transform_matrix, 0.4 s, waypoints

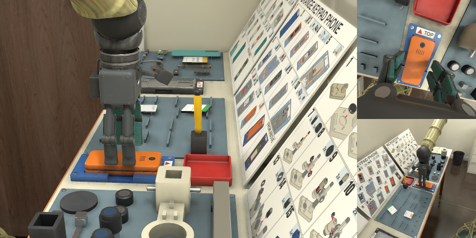R 581 -137 46, -1 0 -100, -1 -100 0, 66. Base. Camera 726 -852 404, -6 92 -39, 100 7 0
matrix: 1.000 -0.007 -0.009 0.581 -0.007 -1.000 0.003 -0.137 -0.009 -0.003 -1.000 0.046; gripper: 0.066
base: 0.000 0.000 0.000

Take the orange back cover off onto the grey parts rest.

matrix: 1.000 0.002 -0.011 0.580 0.002 -1.000 0.003 -0.136 -0.011 -0.003 -1.000 0.032
